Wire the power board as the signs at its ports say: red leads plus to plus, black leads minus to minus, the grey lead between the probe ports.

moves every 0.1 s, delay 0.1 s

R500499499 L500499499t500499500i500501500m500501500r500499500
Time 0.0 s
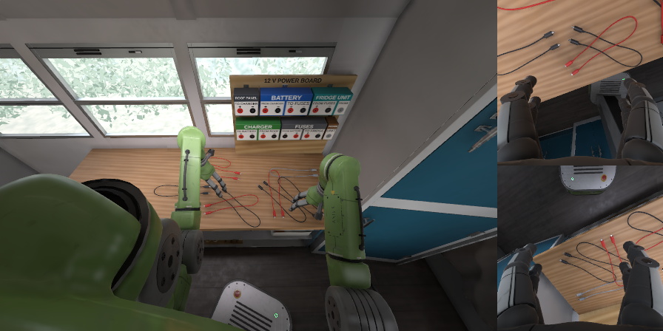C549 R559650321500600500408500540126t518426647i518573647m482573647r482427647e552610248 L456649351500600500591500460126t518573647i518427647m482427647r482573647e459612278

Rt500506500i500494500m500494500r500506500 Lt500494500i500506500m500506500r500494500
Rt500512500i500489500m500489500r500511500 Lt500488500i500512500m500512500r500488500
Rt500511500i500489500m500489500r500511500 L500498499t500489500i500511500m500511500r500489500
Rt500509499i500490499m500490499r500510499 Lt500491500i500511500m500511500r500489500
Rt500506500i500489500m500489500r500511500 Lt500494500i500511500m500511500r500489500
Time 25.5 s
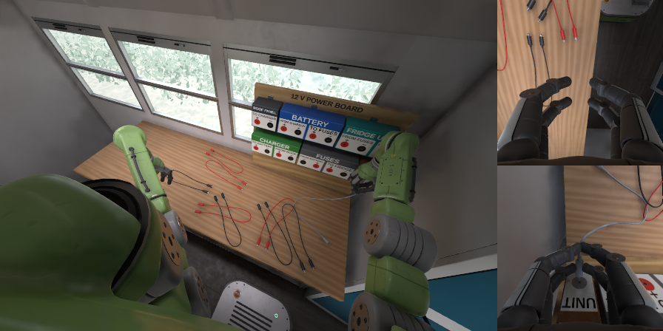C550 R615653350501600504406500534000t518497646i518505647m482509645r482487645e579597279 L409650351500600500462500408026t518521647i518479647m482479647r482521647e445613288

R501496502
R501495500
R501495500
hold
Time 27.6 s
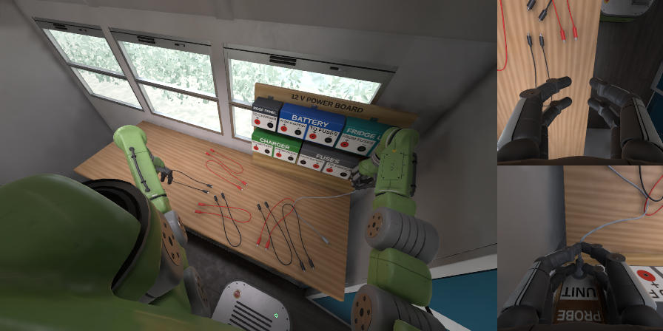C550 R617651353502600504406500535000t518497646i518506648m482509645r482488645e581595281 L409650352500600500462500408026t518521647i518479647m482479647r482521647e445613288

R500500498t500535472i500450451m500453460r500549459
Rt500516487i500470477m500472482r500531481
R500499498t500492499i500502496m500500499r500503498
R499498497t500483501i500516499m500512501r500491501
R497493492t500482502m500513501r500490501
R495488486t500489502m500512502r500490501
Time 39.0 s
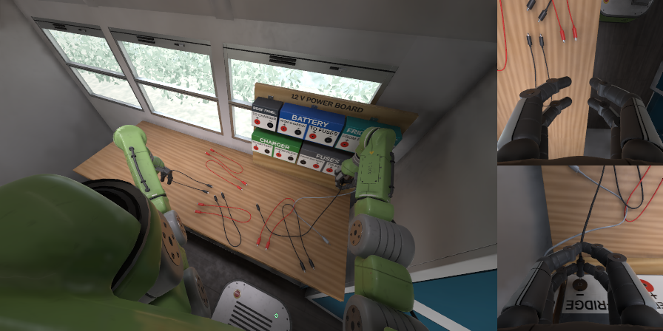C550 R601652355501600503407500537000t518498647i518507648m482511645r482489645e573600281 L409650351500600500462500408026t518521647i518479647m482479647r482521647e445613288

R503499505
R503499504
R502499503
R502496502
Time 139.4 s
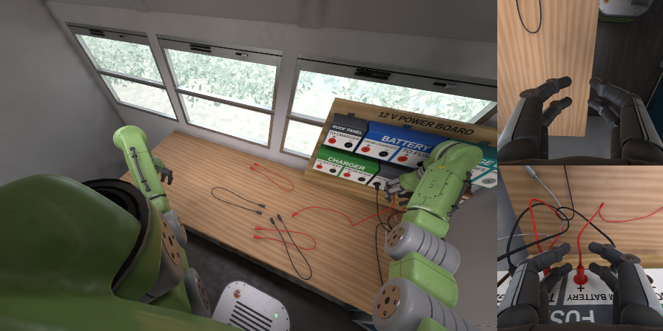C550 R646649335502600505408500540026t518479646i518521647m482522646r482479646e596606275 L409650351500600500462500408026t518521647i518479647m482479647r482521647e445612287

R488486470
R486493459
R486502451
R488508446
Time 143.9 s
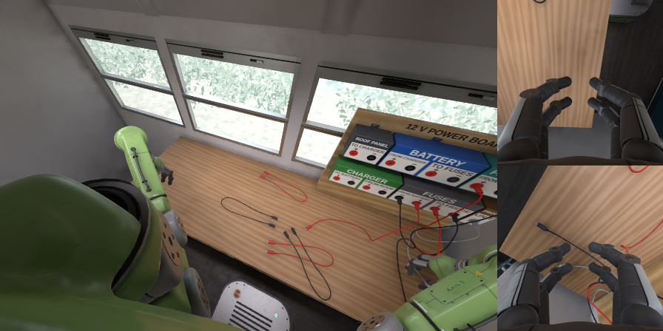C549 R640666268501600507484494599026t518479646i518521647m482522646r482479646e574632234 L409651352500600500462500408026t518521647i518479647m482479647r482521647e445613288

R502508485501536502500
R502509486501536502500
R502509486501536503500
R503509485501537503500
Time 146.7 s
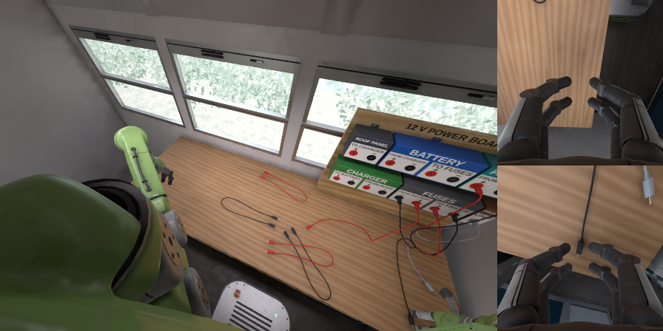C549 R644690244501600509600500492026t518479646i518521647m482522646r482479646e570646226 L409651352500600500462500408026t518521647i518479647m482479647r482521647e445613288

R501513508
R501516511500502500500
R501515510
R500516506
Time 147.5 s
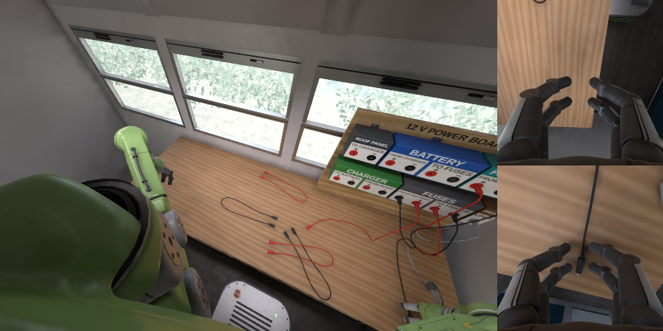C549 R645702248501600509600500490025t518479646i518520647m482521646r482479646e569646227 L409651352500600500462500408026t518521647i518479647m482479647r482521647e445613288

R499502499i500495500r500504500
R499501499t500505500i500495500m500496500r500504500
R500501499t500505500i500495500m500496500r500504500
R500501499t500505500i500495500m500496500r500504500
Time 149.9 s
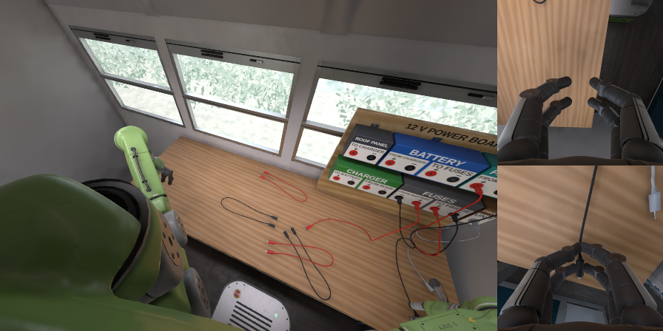C549 R645688249501600506600499504000t518497646i518506647m482510645r482488644e572645228 L409651352500600500462500408026t518521647i518479647m482479647r482521647e445613288

R500446504499468498500
R501454504499469497500
R501457505499468496500
R500456507499466496500
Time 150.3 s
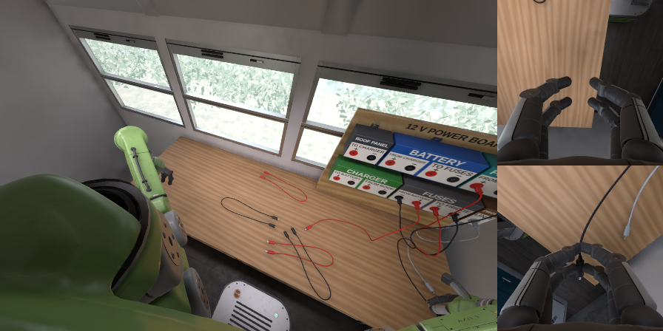C549 R645666252504600505584494553000t518497646i518506647m482510645r482488644e575637230 L409651352500600500462500408026t518521647i518479647m482479647r482521647e445613288

R500456510499464494500
R501457513499463492500
R502459516499463492500
R502462519498463493500
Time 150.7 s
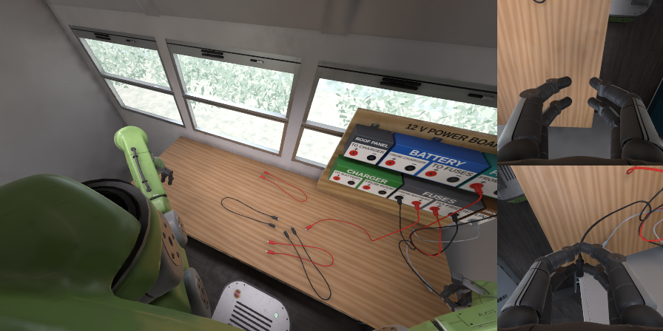C549 R646651257510599507551489585000t518497646i518506647m482510645r482488644e575625231 L409651352500600500462500408026t518521647i518479647m482479647r482521647e445613288

R502465521498464491500
R501467522499465489500
R501468523499465488500
R501468524497465488500
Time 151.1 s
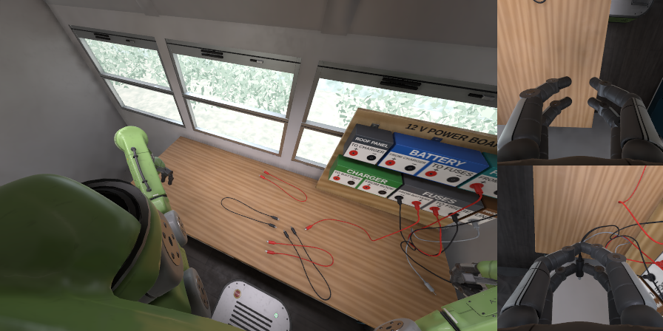C549 R647635268521597512494489599000t518497646i518506647m482510645r482488644e575618234 L409651352500600500462500408026t518521647i518479647m482479647r482521647e445613288

R502467525495465490500r500550457
R502466526494464493500
R504465529493464495500
R505465532493464495500
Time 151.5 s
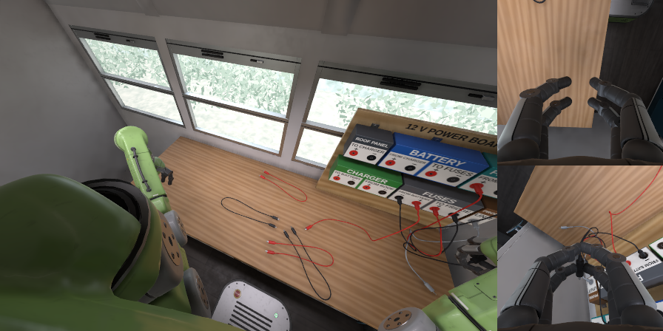C549 R648623278524596515450499587000t518497646i518506647m482510645r482488645e578608238 L409651352500600500462500408026t518521647i518479647m482479647r482521647e445613288

R508468538493464495500e520471523
R512473545493465495500
R516481548492469499500
R518491546491475505500
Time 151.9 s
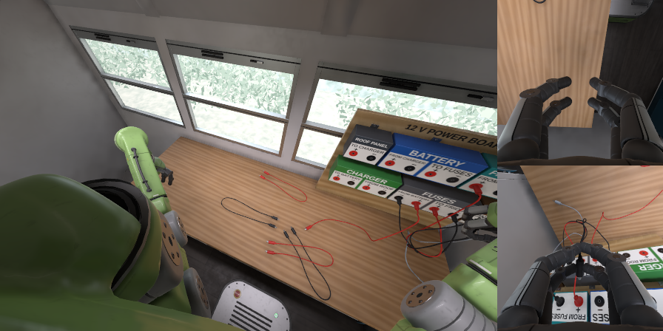C549 R652612296521597515415510552000t518497646i518506647m482510645r482488645e588595250 L409651352500600500462500408026t518521647i518479647m482479647r482521647e445613288

R518498542490483510500
R517501535489492513500
R512501526491498512500
R507500515495500507500
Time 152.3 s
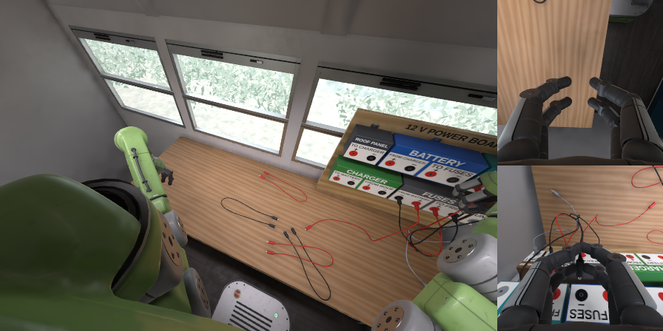C550 R658612311502600501407501537000t518497646i518506647m482510645r482488645e601576264 L409651351500600500462500408026t518521647i518479647m482479647r482521647e445613287

R503500507
R501500502
R500500500
R500501500
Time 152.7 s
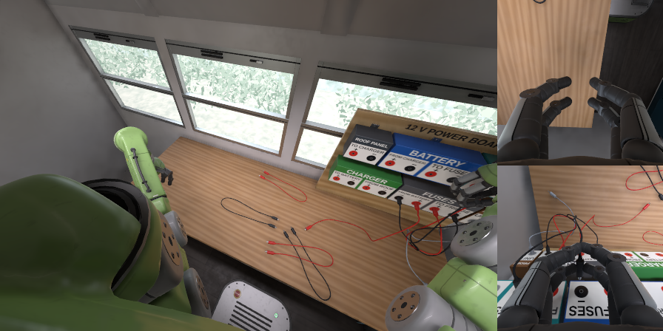C549 R659612313500600500407500537000t518497646i518506647m482510645r482488645e603575267 L409651351500600500462500408026t518521647i518479647m482479647r482521647e445613288

hold
hold
hold
hold
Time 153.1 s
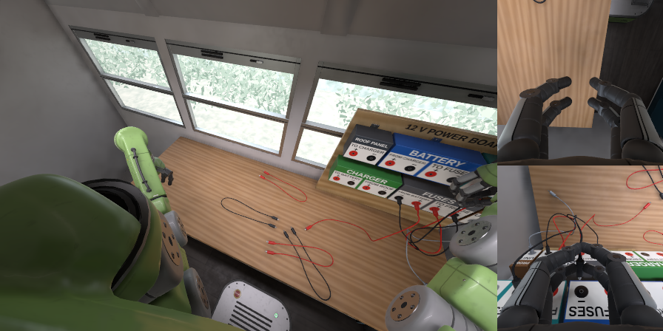C550 R659613314500600500407500537000t518497646i518506647m482510645r482488645e603575266 L409651351500600500462500408026t518521647i518479647m482479647r482521647e445613287

hold
hold
hold
hold
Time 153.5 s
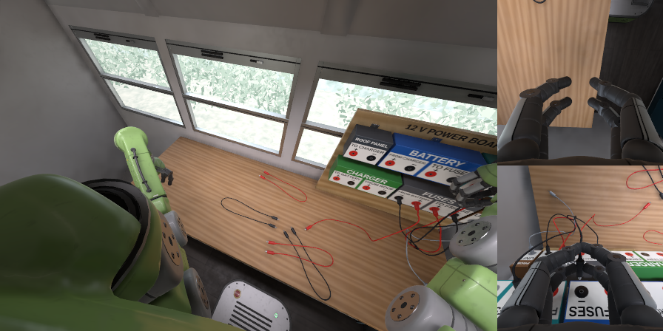C549 R660613314500600500407500537000t518497646i518506647m482510645r482488645e603575267 L409651351500600500462500408026t518521647i518479647m482479647r482521647e445613288

R501499504498500501500
R502500508497499501500
R502500511497499501500
R502500511497499501500
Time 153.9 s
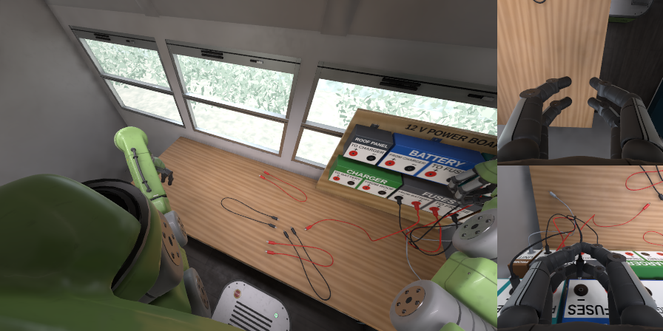C549 R660613317498600497407500536000t518497646i518506647m482510645r482488645e605572270 L409651352500600500462500408026t518521647i518479647m482479647r482521647e445613288

R503499510498499501500
R503499509
R503499507
R502498505
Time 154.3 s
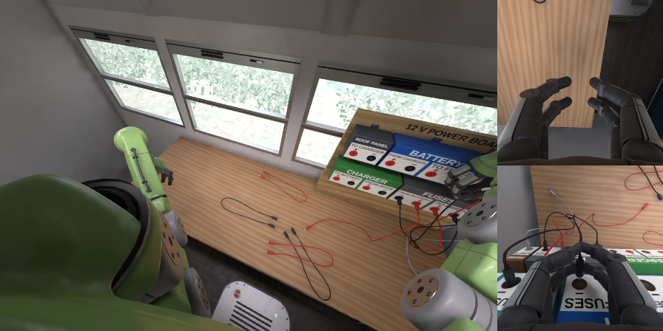C550 R662613321497600494407499536000t518497646i518506647m482510645r482488645e608569274 L409651351500600500462500408026t518521647i518479647m482479647r482521647e445613287

R501499504
R501499503
R501498502
R500497501
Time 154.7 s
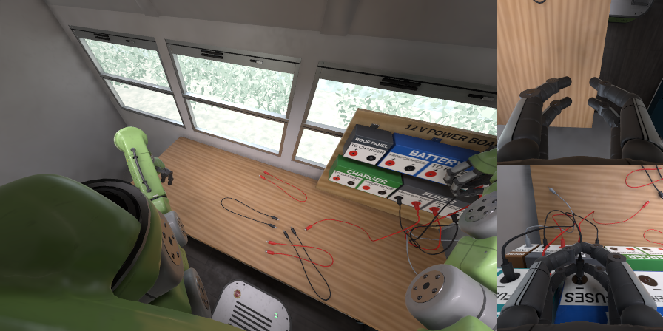C549 R663613323497600495407499536000t518497646i518506647m482510645r482488644e609569276 L409651351500600500462500408026t518521647i518479647m482479647r482521647e445613288

R500497501
hold
R500499502502500499500
R501499504504500498500
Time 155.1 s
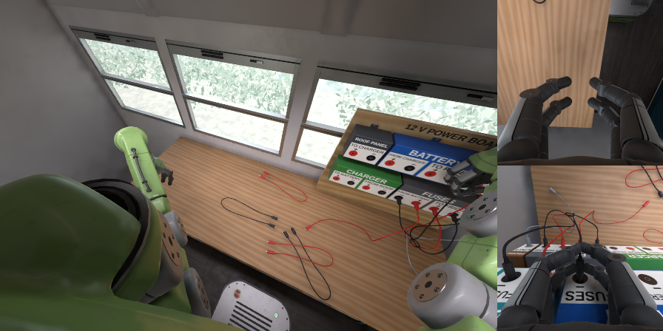C549 R663613323498600495407500536000t518497646i518506647m482510645r482488645e609569276 L409651352500600500462500408026t518521647i518479647m482479647r482521647e445613288

R502499506506500497500
R503498507507500497500
R503498508507500497500
R503497509506500497500
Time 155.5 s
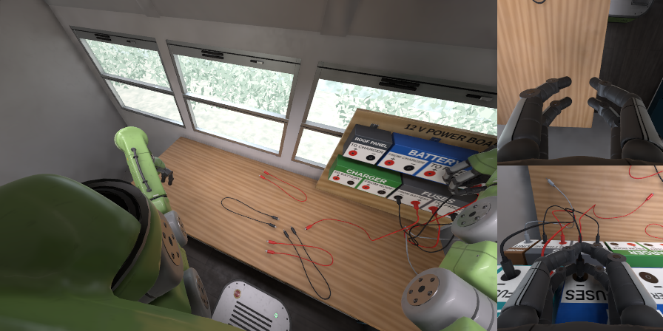C549 R664613326501600504407500536000t518497646i518506647m482511645r482489645e609574276 L409651352500600500462500408026t518521647i518479647m482479647r482521647e445613289

R503498508505500498500
hold
R501498504499500500500
R500498501495500501500
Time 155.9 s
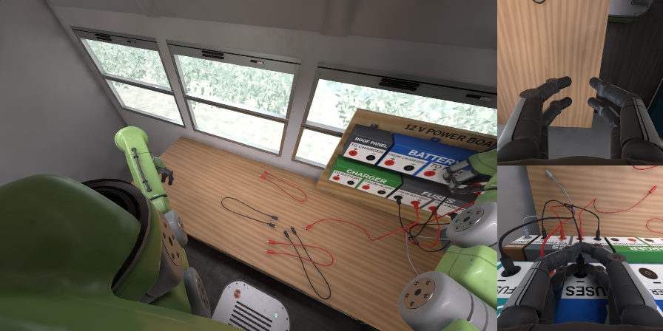C549 R665612326503600506407500536000t518497646i518506647m482509644r482491644e609575275 L409651352500600500462500408026t518521647i518479647m482479647r482521647e446613289

R498502498494499503500t500538468i500447446m500452457r500547458
R497502496495499503500t500538467i500446445r500548457
R497503496496500502500
R497503495
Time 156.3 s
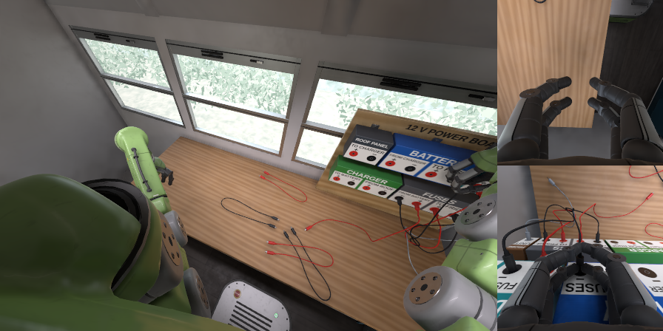C550 R664612324500600499407501536000t518498646i518506647m482508644r482490644e608570275 L409651351500600500462500408026t518521647i518479647m482479647r482521647e445613287

Ri500446445
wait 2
Rt501534472i500450452m500456462r500545462
R497502495t500515487i500471478m500474483r500527483
Rt500489499i500504497m500501499r500500499
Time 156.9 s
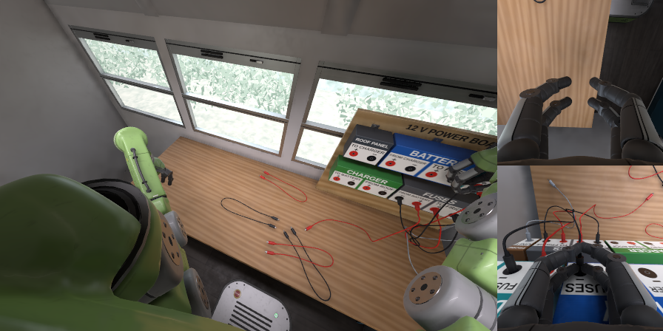C550 R663612324500600499407501536000t518496645i518505647m482508644r482490645e608570274 L409651351500600500462500408026t518521647i518479647m482479647r482521647e445613287

R497500494t500480501i500519500m500513502r500489502
R496495491m500515503r500487503
R494489486i500514503m500514503r500487503
R490486478502500498500t500497500i500505501m500505501r500495501
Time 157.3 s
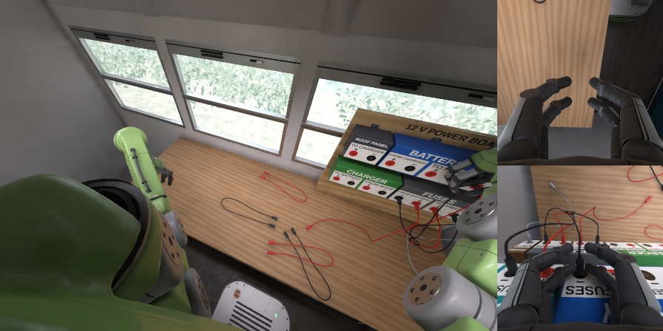C549 R663610322500600498407500536026t518478646i518520646m482520646r482480647e607569273 L409651351500600500462500408026t518521647i518479647m482479647r482521647e445613287

R486488470504500496500t500501500i500501500m500499500r500500499
R484493467503500496500t500501500m500498500r500502499
R485496469502500497500i500499500
R489499476t500501500
